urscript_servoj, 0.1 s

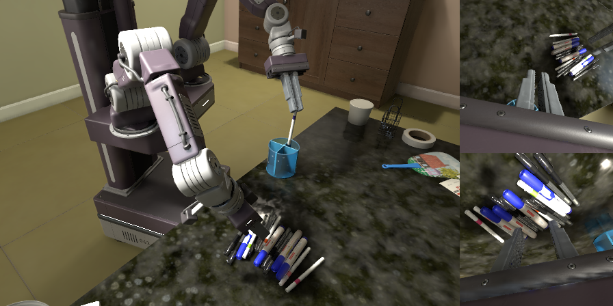R joints 39 49 82 39 59 -115, 485 -354 93, 30 45 -84, -80 60 4, 40. L joints -16 16 108 54 30 103, 495 -48 253, 42 -54 -73, -78 -62 2, 8. Torso joints 264. Camera 601 -834 633, -29 77 -57, 93 36 0
servoj([0.6877, 0.8533, 1.4354, 0.6771, 1.0352, -2.0064]) # right
rq_move(162) # right
servoj([-0.2771, 0.2802, 1.8823, 0.9402, 0.5298, 1.7994]) # left
rq_move(236) # left
set_torso([0.264])

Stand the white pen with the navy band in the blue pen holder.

servoj([0.6379, 0.9432, 1.2126, 0.5056, 1.0504, -1.9031]) # right
servoj([-0.2786, 0.2765, 1.9031, 0.9680, 0.5113, 1.7622]) # left
rq_move(254) # left
